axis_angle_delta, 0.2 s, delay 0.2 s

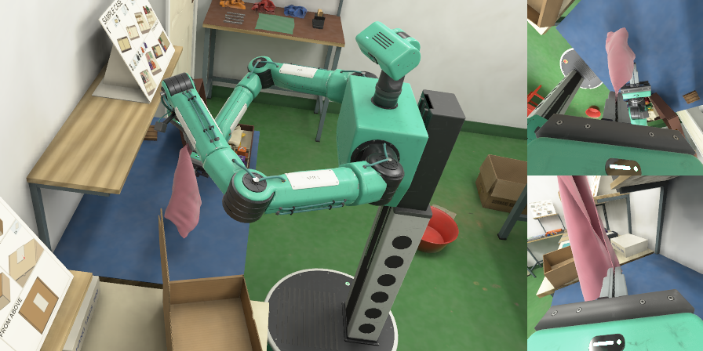R 633 81 964, 33 93 -16, 94 -34 1, 2. L 600 128 1147, -17 -19 -97, 75 -67 0, 2. Base. Camera 417 1350 2007, -3 -79 -61, -99 -6 13

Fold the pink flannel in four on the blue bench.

right position: -1.1 -1.3 0.2; rotation: 0.18 -0.08 -0.98 4.2; gripper: 0.3
left position: -0.4 0.5 -0.5; rotation: -0.01 0.03 -1.00 13.8; gripper: 0.3
base: 0.0 0.0 0.0
